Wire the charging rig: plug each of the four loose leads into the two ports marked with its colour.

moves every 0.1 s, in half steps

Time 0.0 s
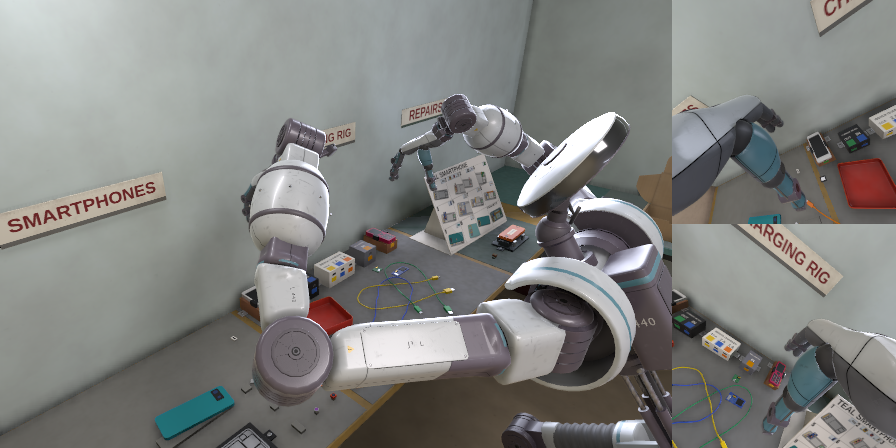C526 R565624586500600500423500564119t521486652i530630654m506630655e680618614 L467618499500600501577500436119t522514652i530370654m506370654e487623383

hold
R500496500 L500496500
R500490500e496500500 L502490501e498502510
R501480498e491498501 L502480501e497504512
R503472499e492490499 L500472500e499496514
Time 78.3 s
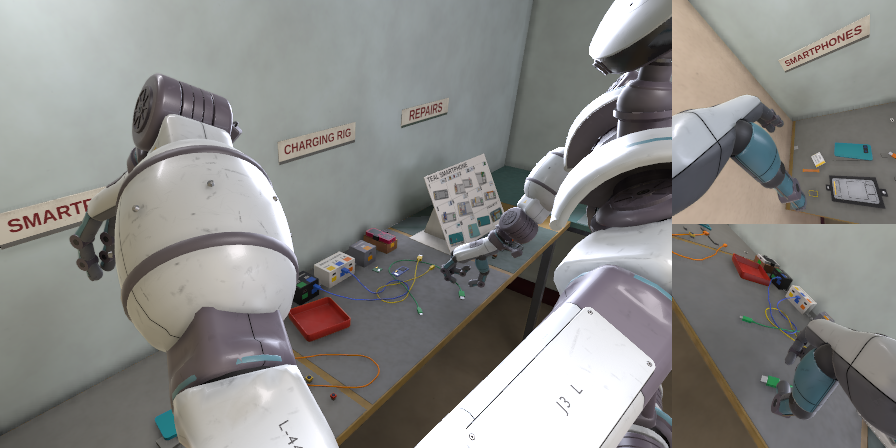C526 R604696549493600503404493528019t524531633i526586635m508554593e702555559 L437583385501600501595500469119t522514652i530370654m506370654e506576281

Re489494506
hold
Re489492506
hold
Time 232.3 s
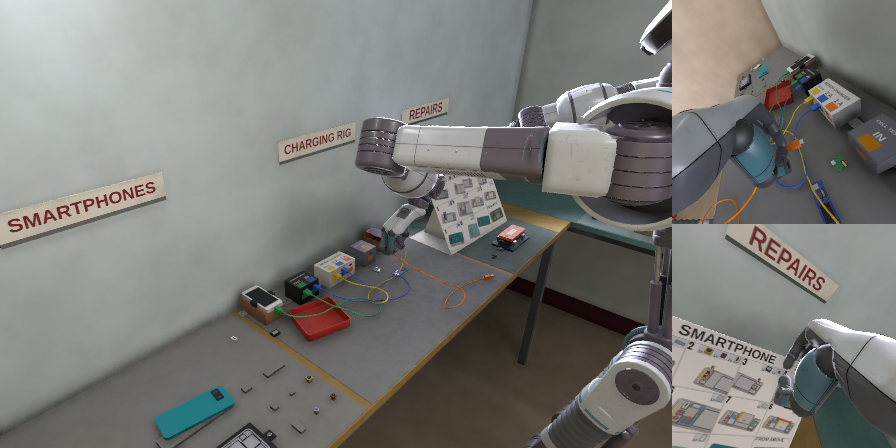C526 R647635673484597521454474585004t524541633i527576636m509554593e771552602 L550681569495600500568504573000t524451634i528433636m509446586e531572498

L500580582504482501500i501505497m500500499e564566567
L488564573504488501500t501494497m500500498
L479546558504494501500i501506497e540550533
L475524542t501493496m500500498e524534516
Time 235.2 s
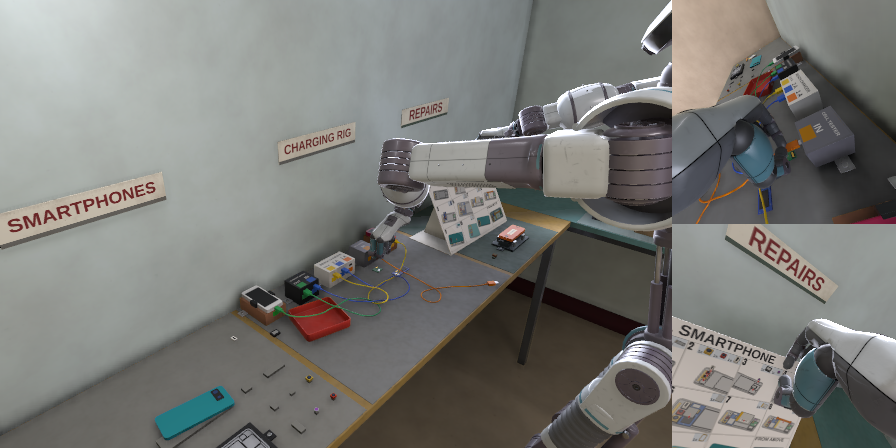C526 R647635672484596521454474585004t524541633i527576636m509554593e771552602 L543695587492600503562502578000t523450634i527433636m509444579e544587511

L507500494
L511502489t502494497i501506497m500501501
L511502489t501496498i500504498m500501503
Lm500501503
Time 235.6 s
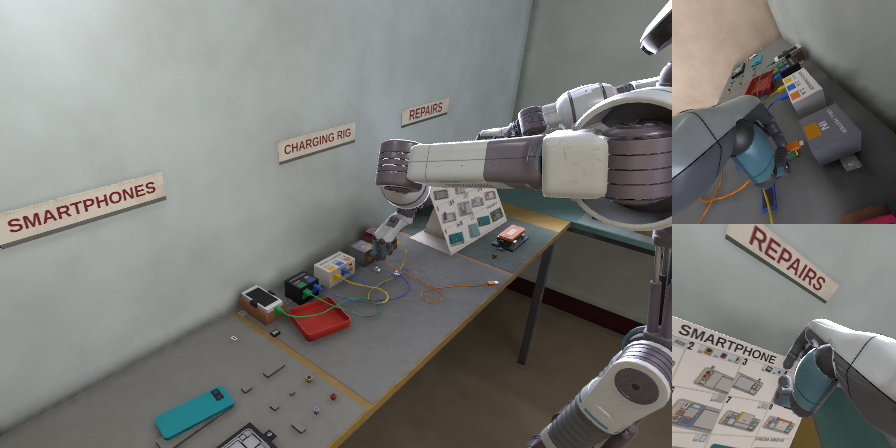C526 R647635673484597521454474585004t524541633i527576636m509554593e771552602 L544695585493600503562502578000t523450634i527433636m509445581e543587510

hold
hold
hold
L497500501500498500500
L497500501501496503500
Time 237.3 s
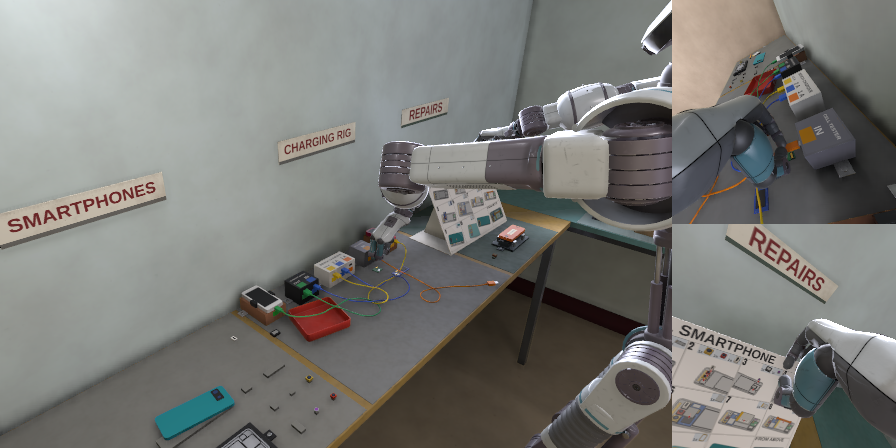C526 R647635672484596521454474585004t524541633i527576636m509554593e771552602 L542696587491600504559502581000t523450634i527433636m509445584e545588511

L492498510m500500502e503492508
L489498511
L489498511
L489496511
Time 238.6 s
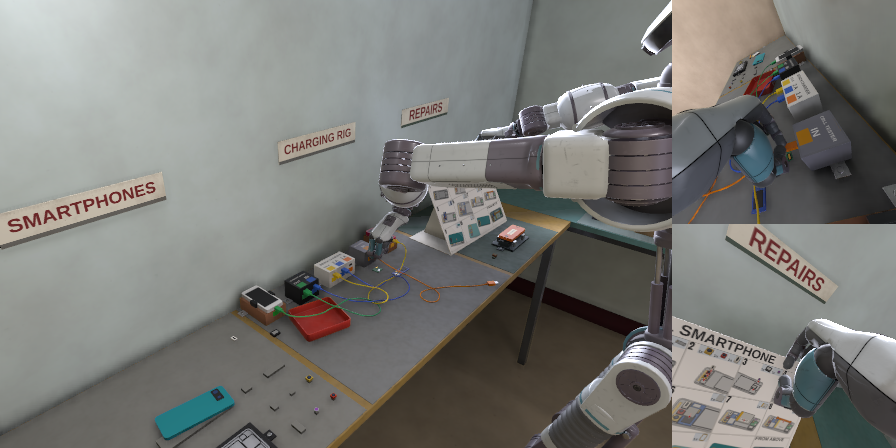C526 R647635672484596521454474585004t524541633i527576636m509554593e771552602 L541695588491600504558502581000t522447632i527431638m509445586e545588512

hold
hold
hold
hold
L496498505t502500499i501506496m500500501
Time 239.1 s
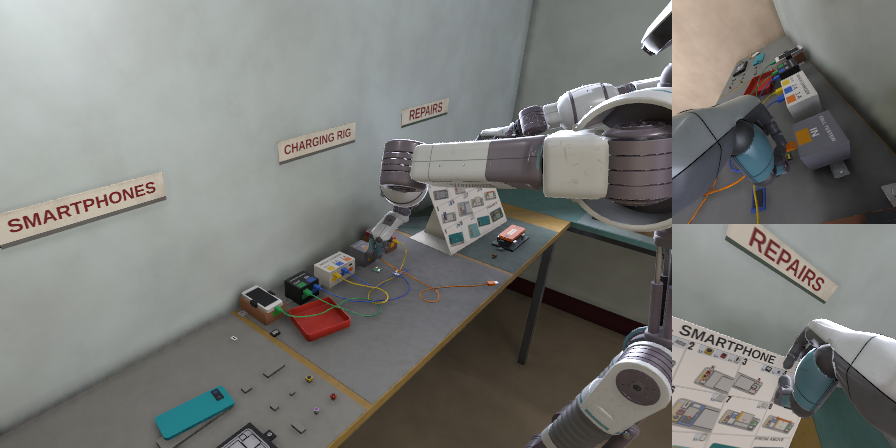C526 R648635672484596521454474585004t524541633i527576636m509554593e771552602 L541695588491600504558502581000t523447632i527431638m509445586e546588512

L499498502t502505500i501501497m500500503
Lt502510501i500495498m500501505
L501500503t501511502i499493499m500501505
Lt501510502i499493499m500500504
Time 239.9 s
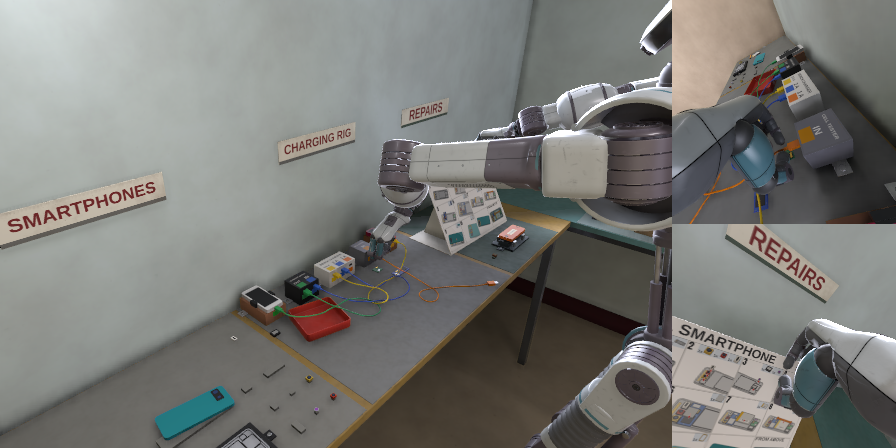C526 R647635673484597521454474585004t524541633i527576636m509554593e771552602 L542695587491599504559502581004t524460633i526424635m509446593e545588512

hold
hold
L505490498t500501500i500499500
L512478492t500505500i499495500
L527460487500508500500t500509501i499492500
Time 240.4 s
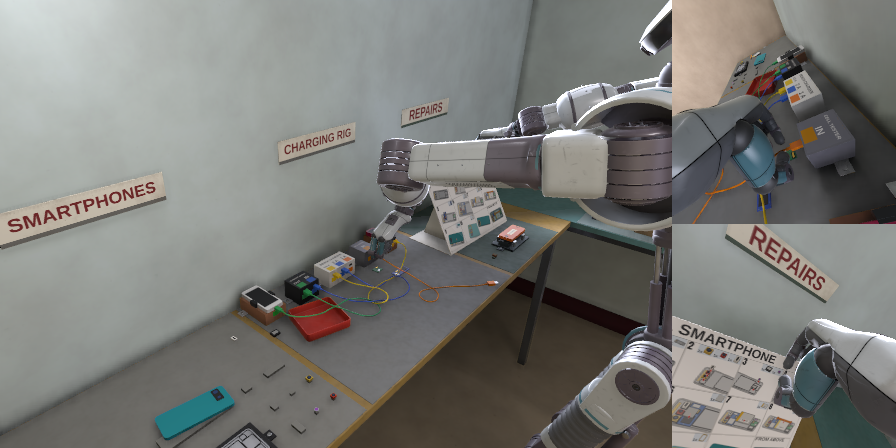C526 R647635673484597521454474585004t524541633i527576636m509554593e771552602 L543693587491599504559502581007t524461633i526422635m509446593e544586511

L538450481498516499500t500509501i499492500e477458488
L549452479498528499500t500505500e478454489
L554462478498536499500e480458490
L554472478496540499500e485464490
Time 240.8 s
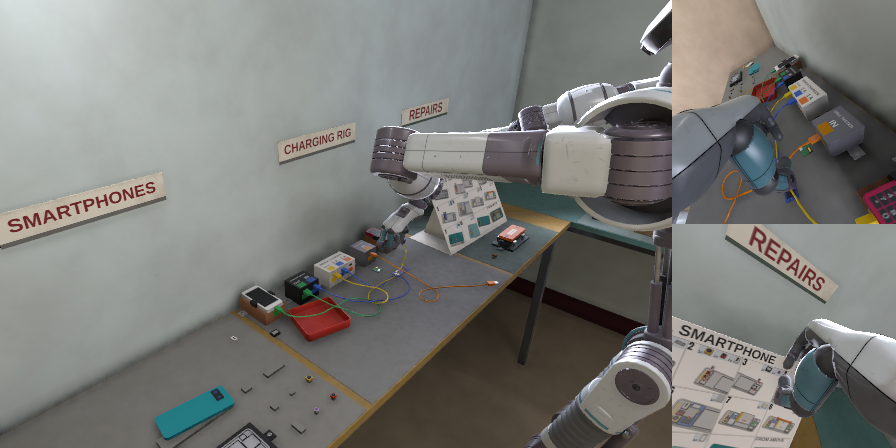C526 R647635673484596521454474585004t524541633i527576636m509554593e771552602 L553684583491600505572503569018t524469634i525414635m509446593e539578508

L551476481496540499500e488468493
L552478482498540499500e491470496
L555482481498540499500e494472498
L559486481496540499500e497476501
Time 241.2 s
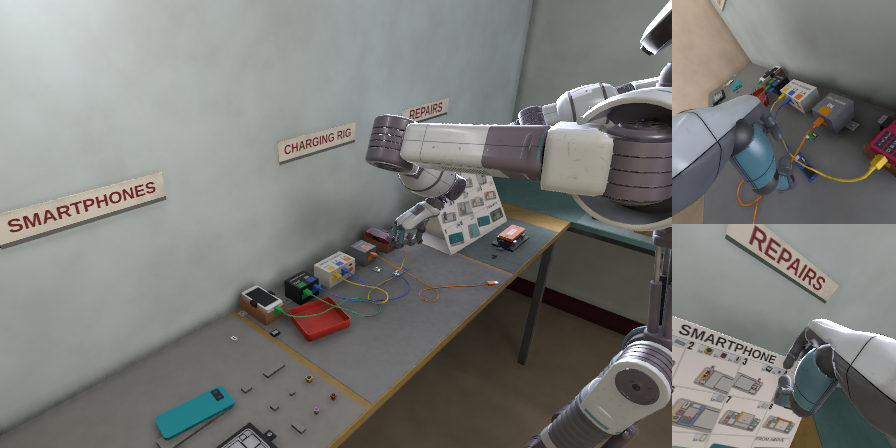C526 R647635673484597521454474585004t524541633i527576636m509554593e771552602 L563680579493600506589504546019t524469633i525414635m509446593e537572507

L561484483498540499500e500474504
L564490480498540499500
L565492478498540499500
L564490480498540499500
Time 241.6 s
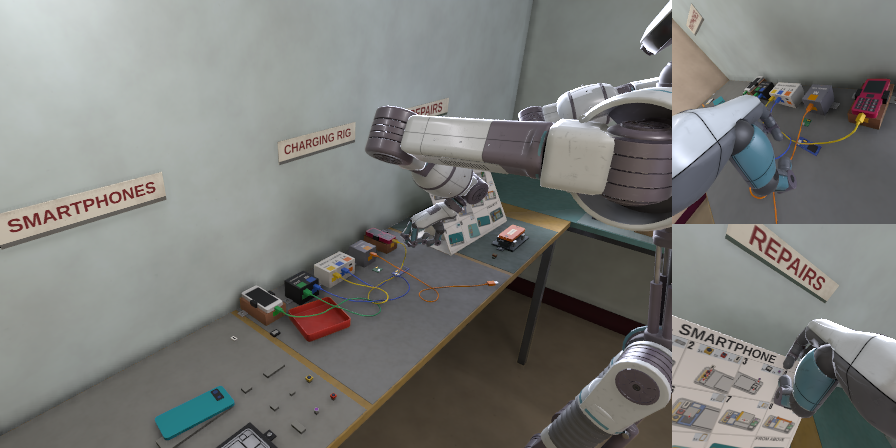C526 R647635673484597521454474585004t524541633i527576636m509554593e771552602 L576678575495600506598504519019t524469633i525414635m509446593e537568508

L566496481497540501500e512480513
L568498482497542501500e514482519
L568500482497542501500e508504507
L566504479498540499500e499526497
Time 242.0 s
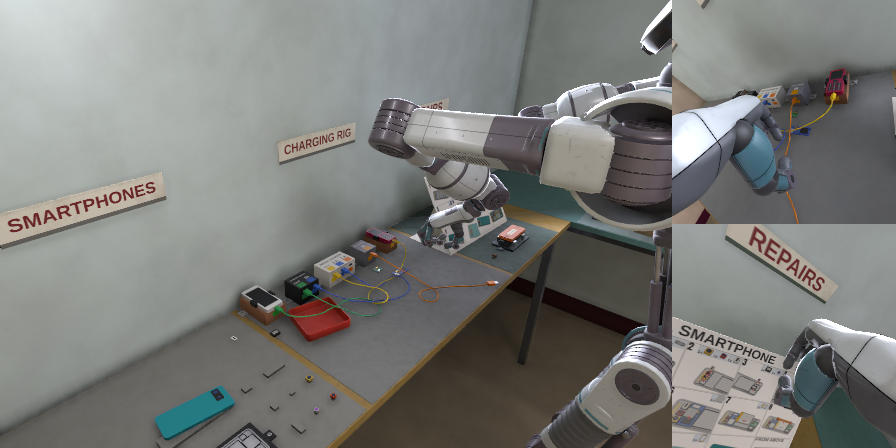C526 R647635673484597521454474585004t524541633i527576636m509554593e771552602 L590677571495600506599505490019t524469633i525414635m509446593e540566511

L566504481498540499500e501524498
L563506482498540499500e500532496
L563508482500540500500e501530498
L561512481500540500500e503530499
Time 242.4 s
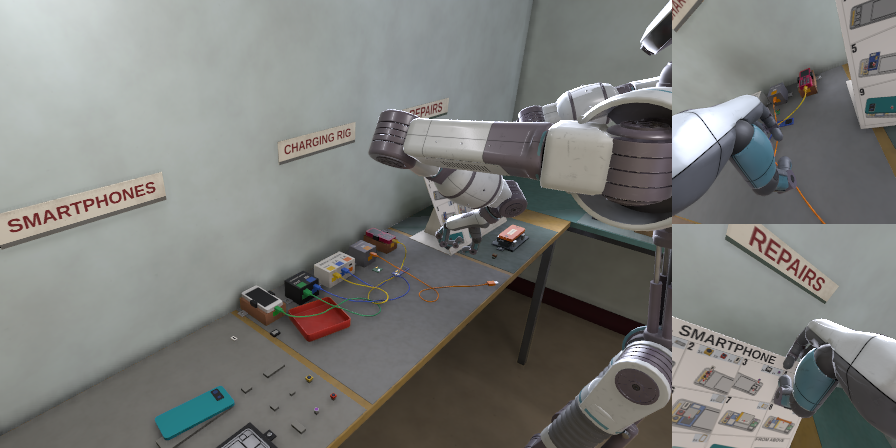C526 R647635672484597521454474585004t524541633i527576636m509554593e771552602 L603678568497600506593505463019t524469633i525414635m509446593e540572510

L561512483500540500500e500534494
L557514486499540502500e502528494
L553518485500540500500e501534492
L549520485500542500500e496534488
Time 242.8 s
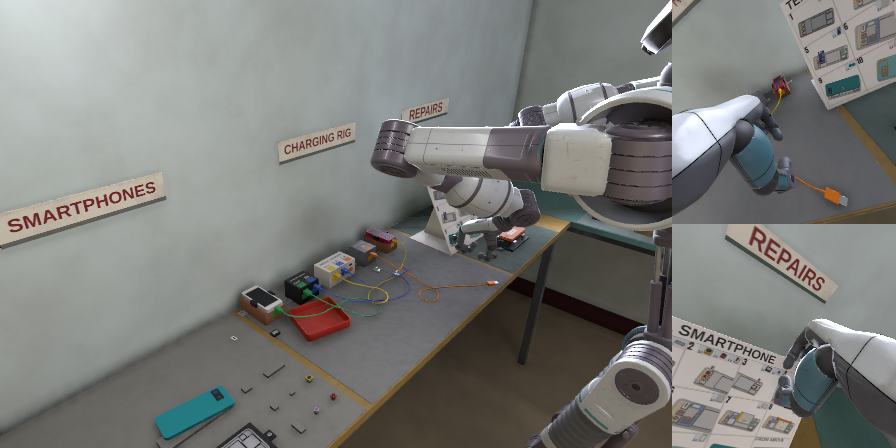C526 R647635673484597521454474585004t524541633i527576636m509554593e771552602 L613680565497600506580506441019t524469633i525414635m509446593e541577510

L546524486500542500500
L540524490500540500500
L538524491500540500500e497512492
L534528490500540500500e489528478
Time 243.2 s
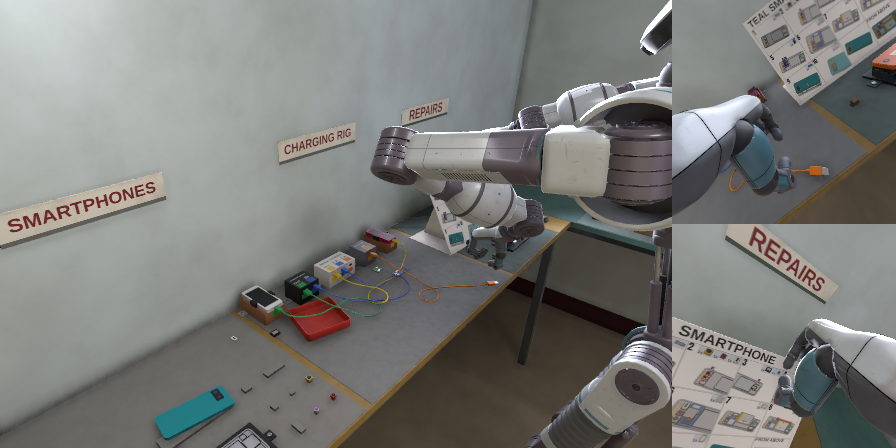C526 R647635673484596521454474585004t524541633i527576636m509554593e771552602 L622685563498600506560506421019t524469633i525414635m509446593e541581509

L528532490500540500500
L520536493500536500500
L515538495500532500500e493520484
L510534496500522500500e490532477
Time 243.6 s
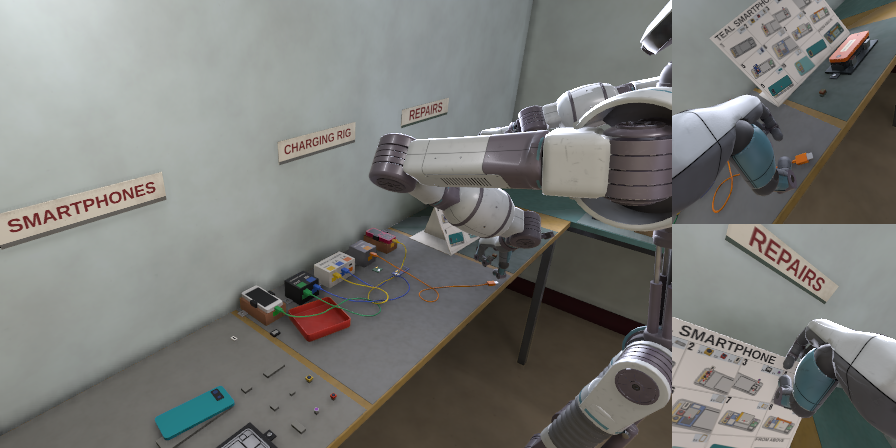C526 R647635673484596521454474585004t524541633i527576636m509554593e771552602 L628692561498600506534507406019t524469633i525414635m509446593e540585507

L505524498501514498500e489532474
L502510501e493518484
Le497508492
hold
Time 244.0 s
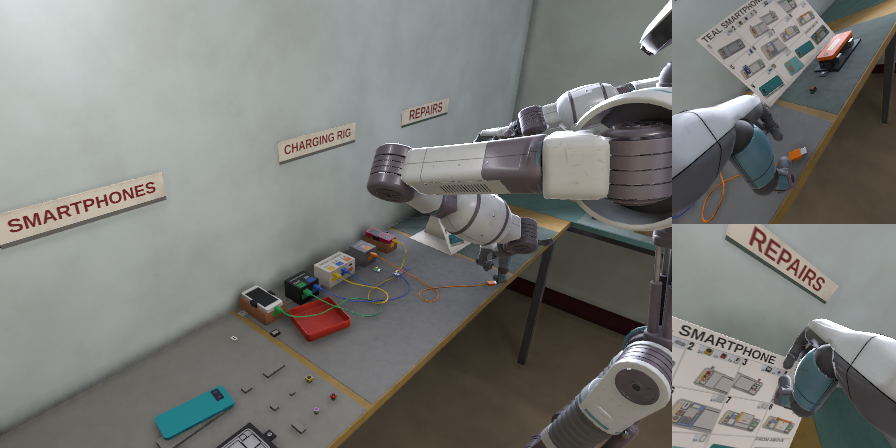C526 R647635672484597521454474585004t524541633i527576636m509554593e771552602 L629696561499600507528507404019t524469633i525414635m509446593e539590504

hold
L499506502t500498500i500502500
L501516503t500495500i501505500
L501530503500498500500i501505500
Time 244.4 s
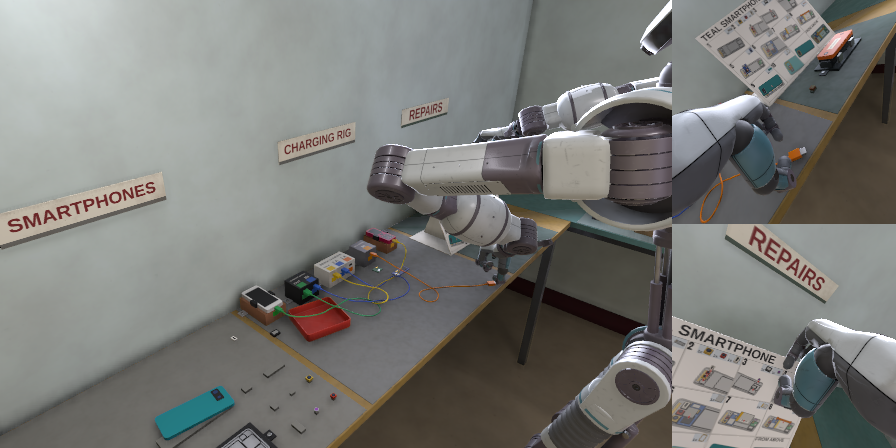C526 R647635673484597521454474585004t524541633i527576636m509554593e771552602 L629696561499600507529507404017t524468633i525415635m509446593e539591503

L502538501
L502538501499498502500t500500499i500502499
L502532501t501494497i501508497m500500497e506534490
L502522501t500501500i499500500m499500500e501534481
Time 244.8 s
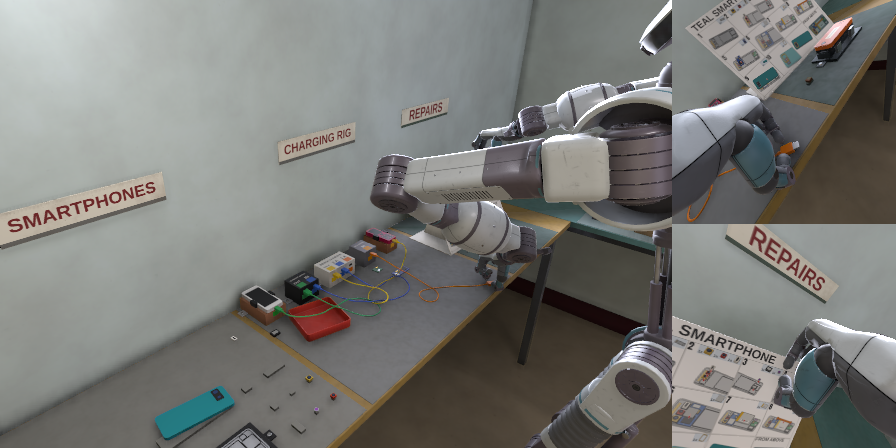C526 R647635673484597521454474585004t524541633i527576636m509554593e771552602 L630704561499600506530506405009t524463632i526422634m509446592e541597503

L500518500t500501500i500500501e496534477
L500510500t499502501i499496501m500500502
Lt500501502
Li500498501
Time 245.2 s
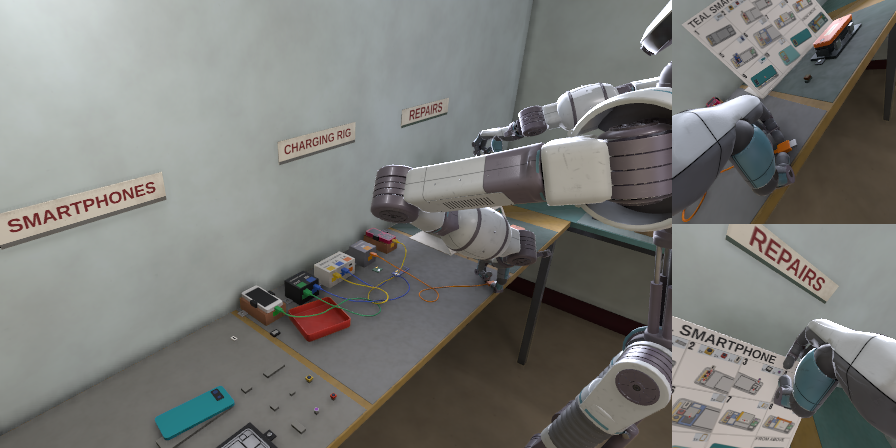C526 R647635672484597521454474585004t524541633i527576636m509554593e771552602 L630706561499600506530507405009t524462631i526421634m508446593e540601500

hold
Lt500502503
Lt500499502i500503501
Lt500497501i500504500
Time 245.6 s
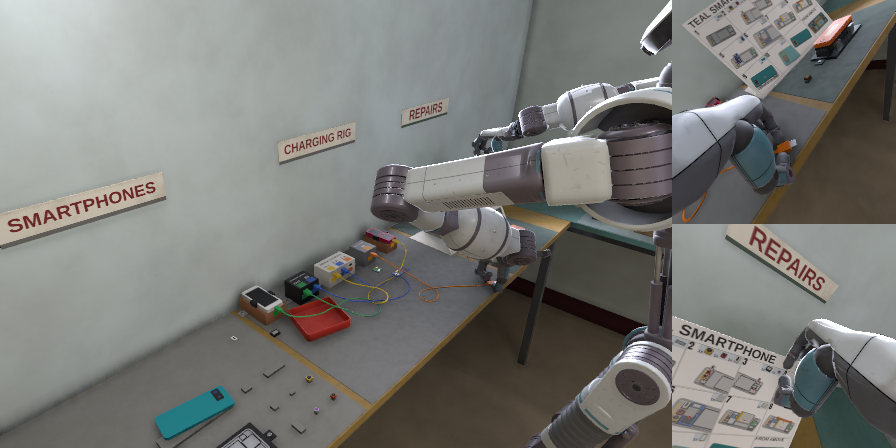C526 R647635672484597521454474585004t524541633i527576636m509554593e771552602 L630706561499600506530506405009t524462632i526420635m509446593e540601500

L498508499500500500500i500505500
Lt500497501i500505500
Li500505500
Lt500502501i500501500
Lt501500500i500501499m500500498
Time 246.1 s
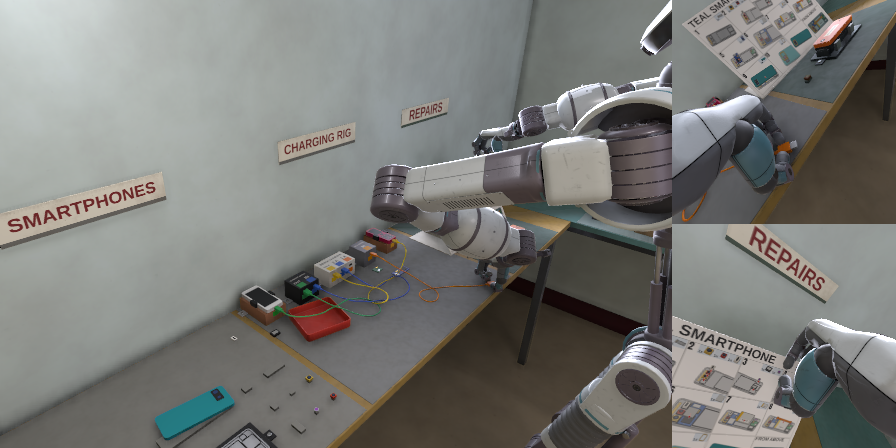C526 R647635672484597521454474585004t524541633i527576636m509554593e771552602 L630706561499600506530506405004t524460632i527426635m509446593e540601499

Lt501498499i501503498m500501496
Lt501497499
Lt501496500i501505499m500500496
Lt500496500m500500496
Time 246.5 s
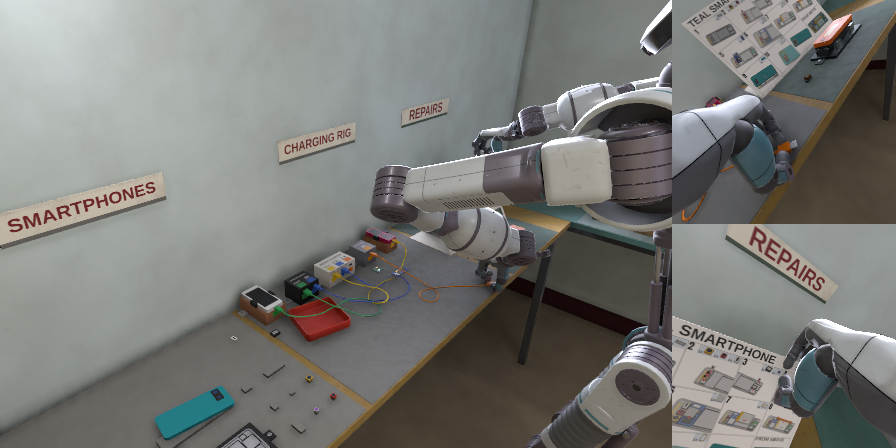C526 R647635672484596521454474585004t524541633i527576636m509554593e771552602 L630706561499600506530506405003t524460632i527427634m509446588e540601499

Lm500500496
Lt500495499m500500496
Lm500500496
hold
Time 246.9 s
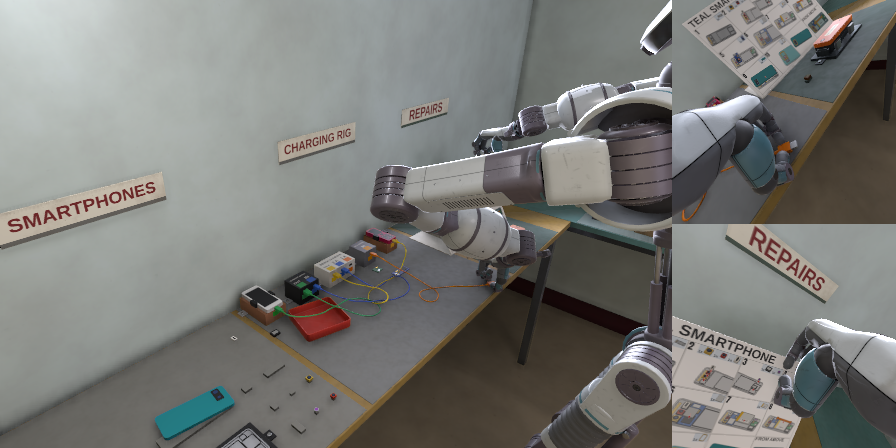C526 R647635672484597521454474585004t524541633i527576636m509554593e771552602 L630706561499600506530506405003t524460632i527427635m509446583e540601499

Lm500500496
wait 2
Lm500498499
hold
L499502502
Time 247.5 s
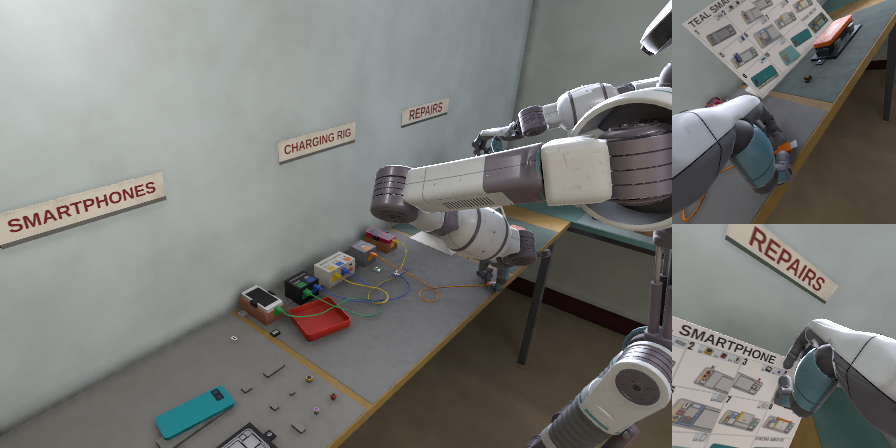C526 R647635672484597521454474585004t524541633i527576636m509554593e771552602 L630706561499600506530506405003t524460632i527427635m509444579e540601499

L499496502
L499480502
L500462500e492476503
L501454498t501495499i501506498e491470505
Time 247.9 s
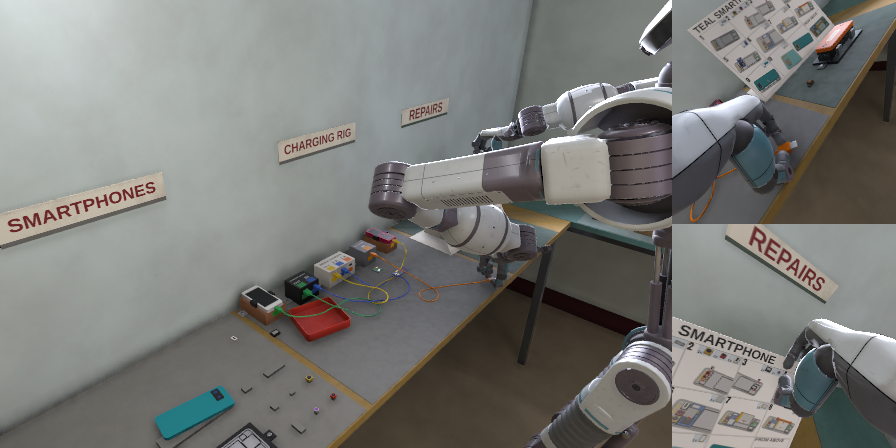C526 R647635673484597521454474585004t524541633i527576636m509554593e771552602 L630702562499600506530506405003t524459632i527427635m509444579e539599500

L501462498e494474504
L500476500
hold
hold
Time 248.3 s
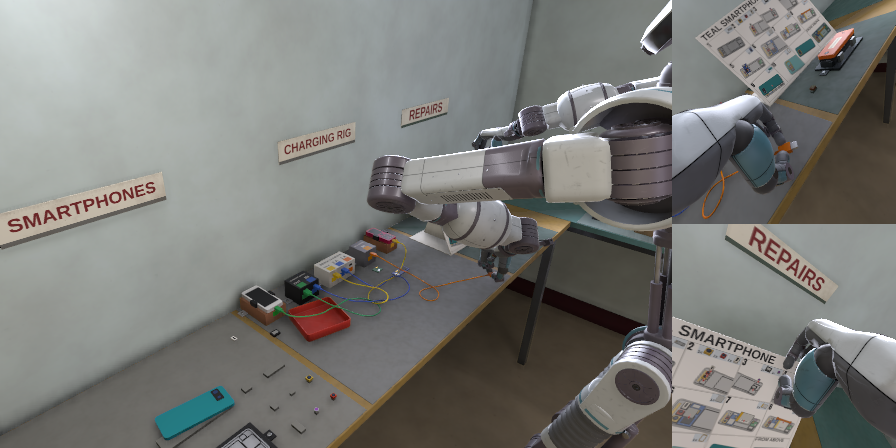C526 R647635673484596521454474585004t524541633i527576636m509554593e771552602 L630696561499600506530507405003t524459633i527427636m509444579e538595500

hold
hold
L496494500500496500500t501493497i501507496
L488488502500490500500t501490496i501510495
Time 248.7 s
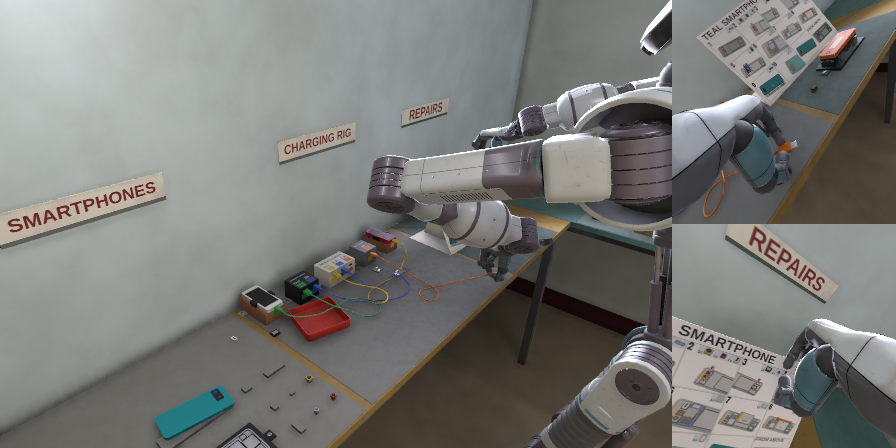C526 R647635673484596521454474585004t524541633i527576636m509554593e771552602 L629696561499600506531506405003t524459633i527427636m509444579e538595500

L478478506500482500500
L467470508500474500500t501489496i502511495e492494493
L456458513502466501500e490490492
L449452514502462501500e488488491
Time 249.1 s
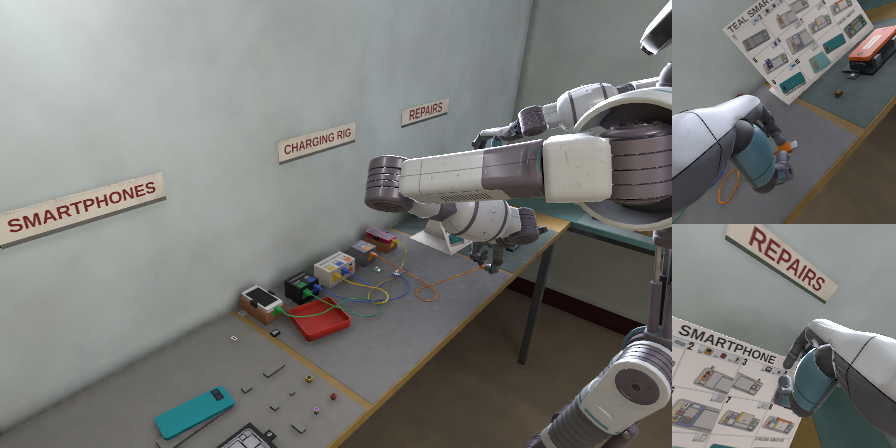C526 R647635673484596521454474585004t524541633i527576636m509554593e771552602 L622689563498600507549507413003t524459633i527427636m509444579e536594498

L447452513502460501500e489490489
L444454510500458500500e489494489
L442458509499458502500e490496487
L439462506501458503500e490498487
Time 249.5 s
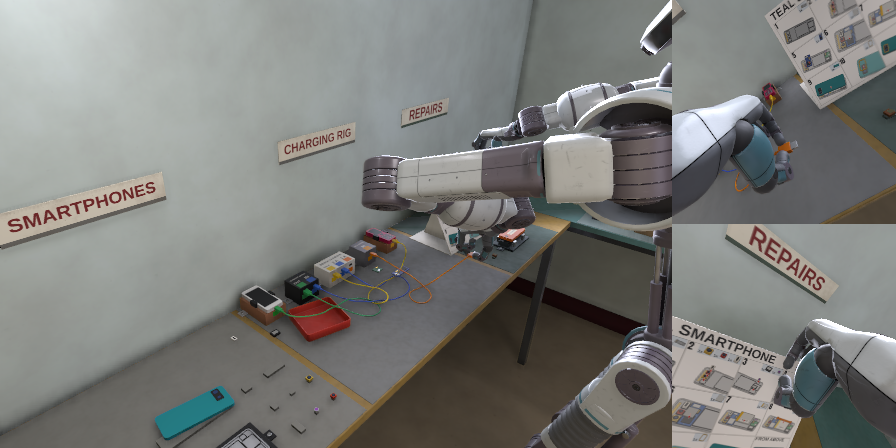C526 R647635673484597521454474585004t524541633i527576636m509554593e771552602 L610680565496600506572507431003t524459633i527427636m509444579e533593495

L436468503501460503500e489498485
L434474497501460503500e488500482
L432478492501458503500e487502478
L428482491501458503500e486502475
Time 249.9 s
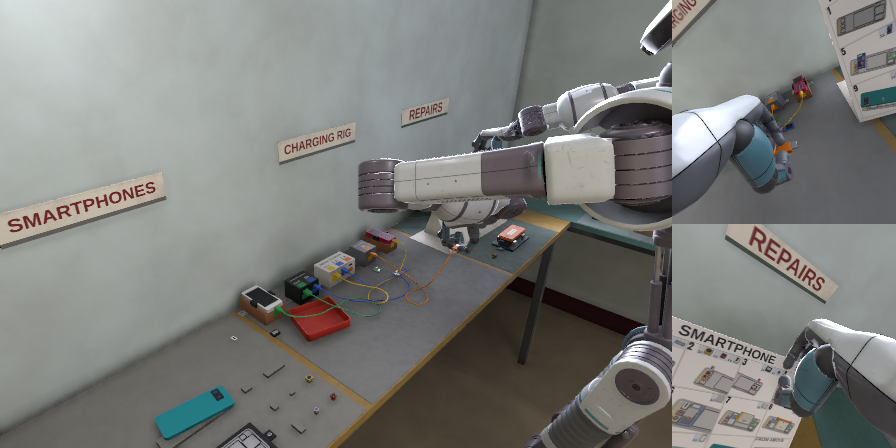C526 R647635673484596521454474585004t524541633i527576636m509554593e771552602 L597674564494600506589508454002t524459633i527427636m509444579e531593491

L429486489499458502500e487504473
L429488489499460502500e486506475
L426488490501460503500e486506475
L428492491501460503500e488508476
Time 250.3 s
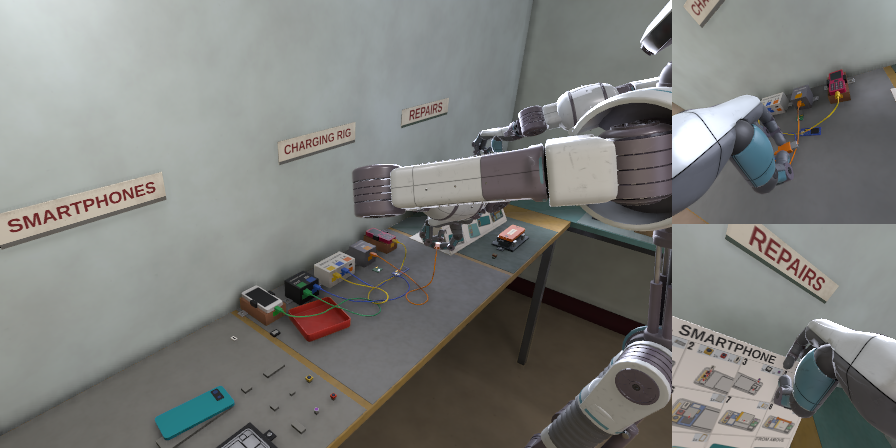C526 R647635673484597521454474585004t524541633i527576636m509554593e771552602 L584672562492600505597508478002t524459633i527427636m509444579e528593485

L428496491499458502500e490508477
L428498493499458502500e493504480
L430506491499460502500e491486490
L430512491501460503500e491482496
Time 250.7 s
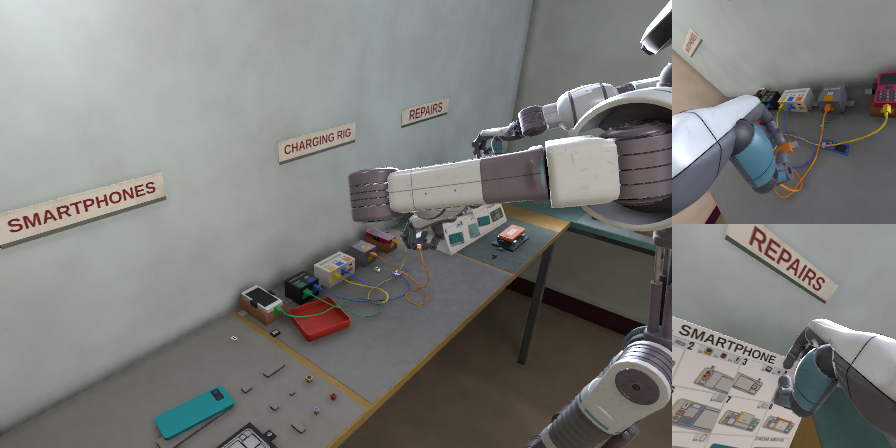C526 R647635673484597521454474585004t524541633i527576636m509554593e771552602 L569672560491600502599509506002t524459633i527427636m509444579e526594481

L429514495501458503500e494494493
L429520495499458502500e498514488
L429520495499460502500e501518487
L429524495499460502500e503518488
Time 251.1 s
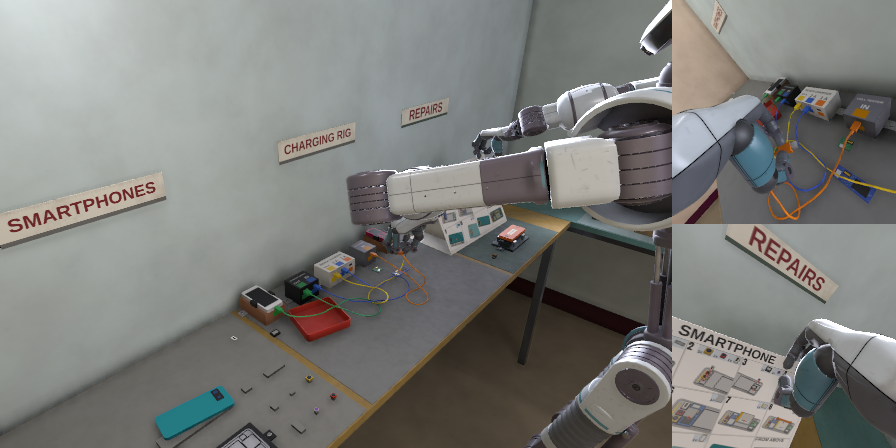C526 R647635673484596521454474585004t524541633i527576636m509554593e771552602 L553676559490599499592510538002t524459633i527427636m509444579e525594479

L432528497501460503500e505522493
L435530502501460503500e507522499
L439538506499460502500e512528507
L439540512499460502500e518528514
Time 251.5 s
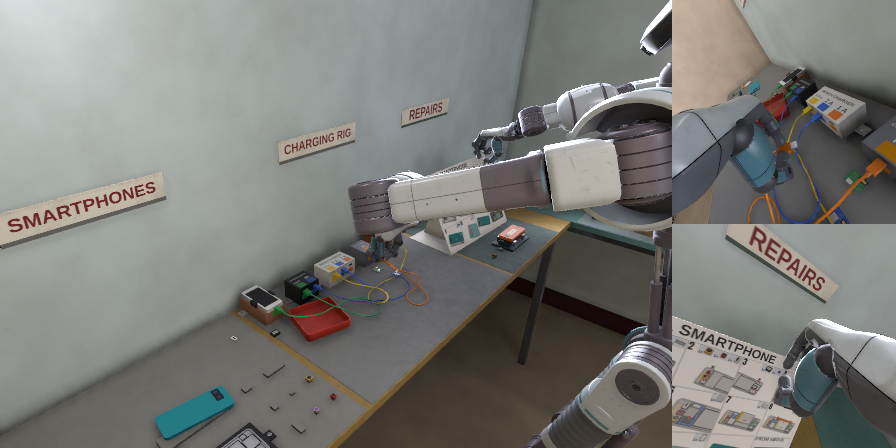C526 R647635672484597521454474585004t524541633i527576636m509554593e771552602 L541682559490599497580510560002t524459633i527427636m509444579e526599478

L444546516501460503500e524530520
L447548520501462503500e526528526
L449544525501472503500e524522531
L453538531501484503500e523514533
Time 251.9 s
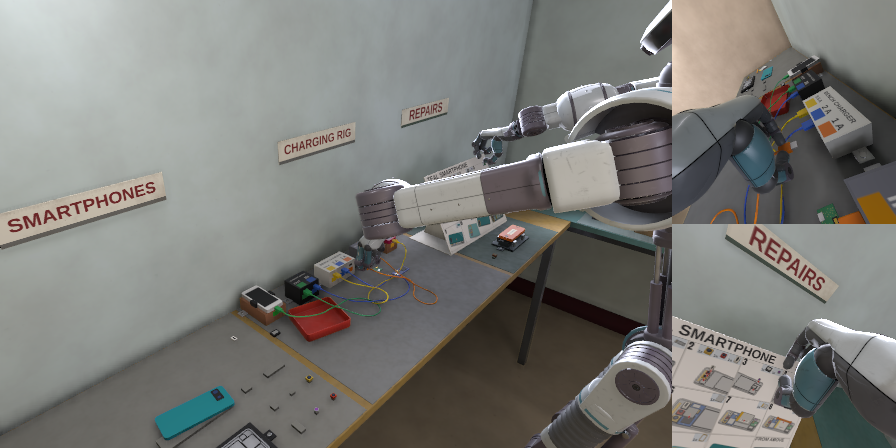C526 R647635673484597521454474585004t524541633i527576636m509554593e771552602 L529692563490599493560511579002t524459633i527427636m509444579e531605483

L463526528502494501500
L476514523
L489508511
hold
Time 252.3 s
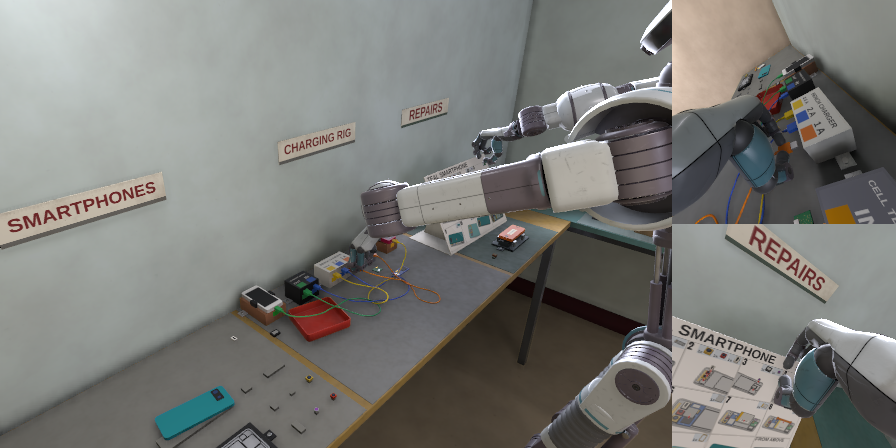C526 R647635673484597521454474585004t524541633i527576636m509554593e771552602 L525695567491599494559511580002t524459633i527427636m509444579e534606487

hold
hold
hold
L497500503
L493500508498502499500
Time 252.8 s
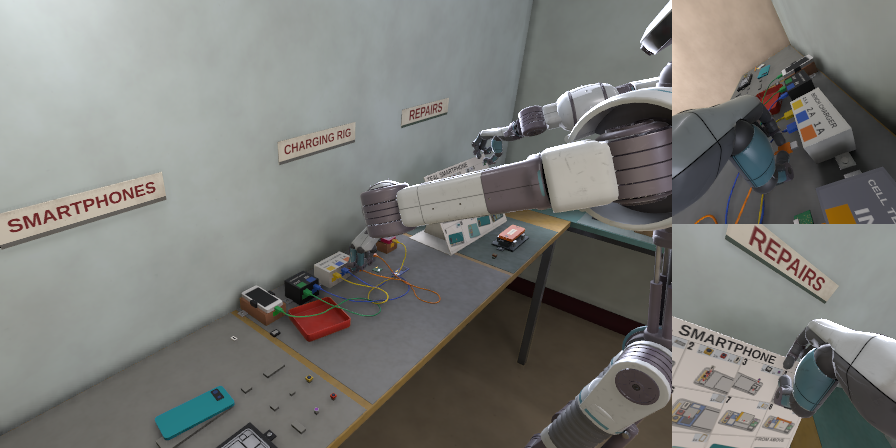C526 R647635673484597521454474585004t524541633i527576636m509554593e771552602 L525695567490599494559511580002t524459633i527427636m509444579e534606487

L489500511
L487500510
L488500508
L493498508
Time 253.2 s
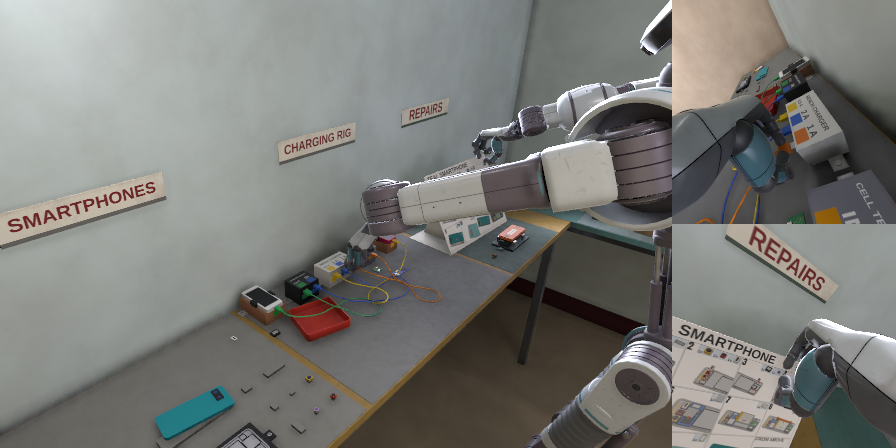C526 R647635673484597521454474585004t524541633i527576636m509554593e771552602 L523695569491599493560511579002t524459633i527427636m509444579e535605489

L496500505
hold
hold
hold
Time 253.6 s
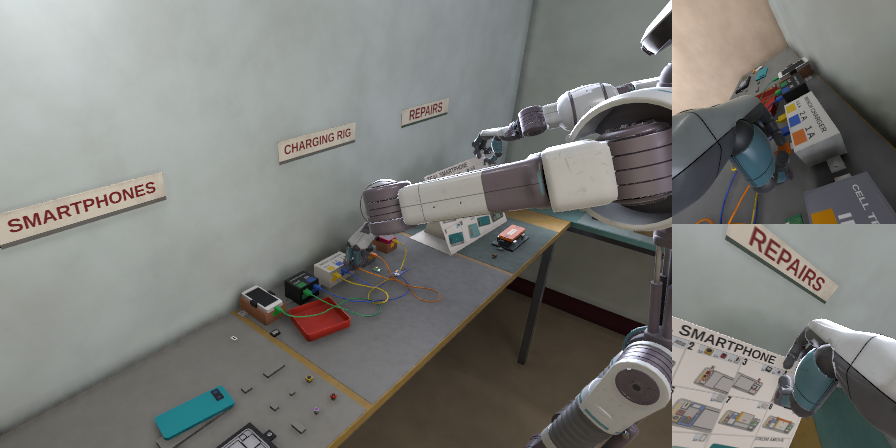C526 R647635672484596521454474585004t524541633i527576636m509554593e771552602 L522695569490599493560511579002t524459633i527427636m509444579e535605490

hold
L497500503
L493500506
L492500510
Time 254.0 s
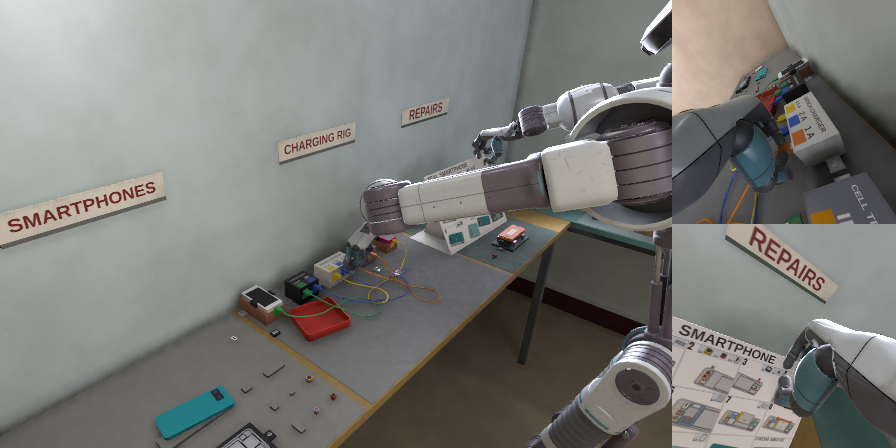C526 R647635672484597521454474585004t524541633i527576636m509554593e771552602 L522695570490599493560511579002t523459633i527427636m509444579e535605490

L489500511
L489502511
L489502511
L490502509
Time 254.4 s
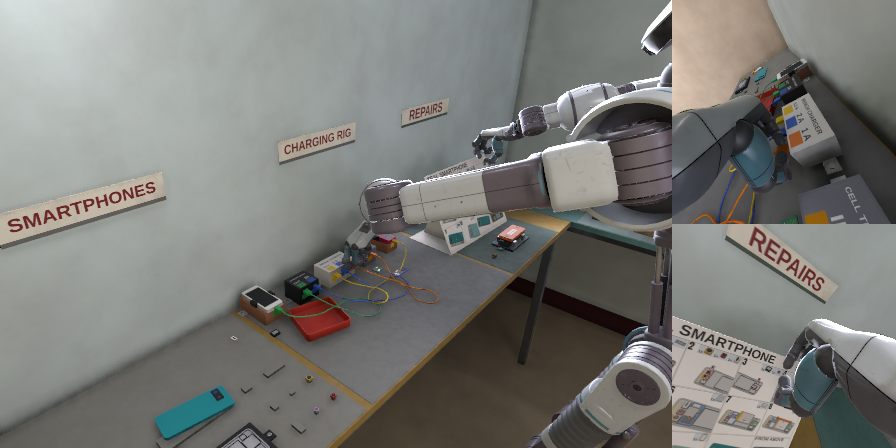C526 R647635672484596521454474585004t524541633i527576636m509554593e771552602 L520695571490599493560511579002t522458633i527427636m509444579e536605491

Lt505490496i503512493
hold
hold
hold
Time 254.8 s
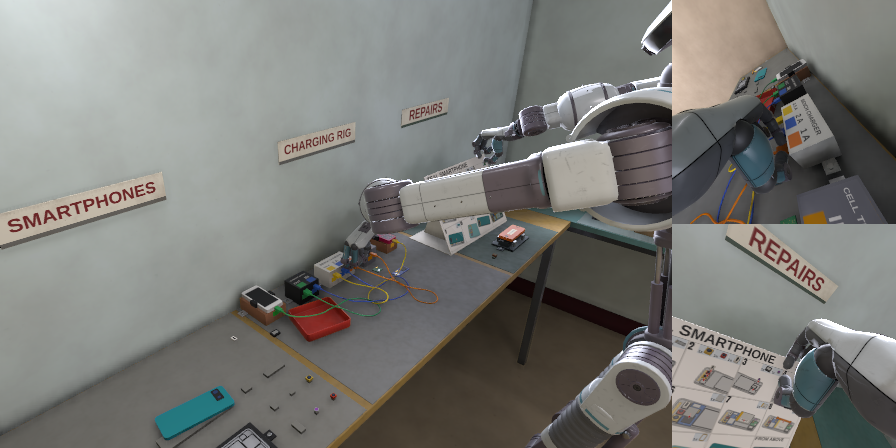C526 R647635672484596521454474585004t524541633i527576636m509554593e771552602 L520695571490599494560511579002t522458633i528427636m509444579e536605491

hold
hold
hold
L499502502t503494498i500507496
L500502500t500499500i500501500
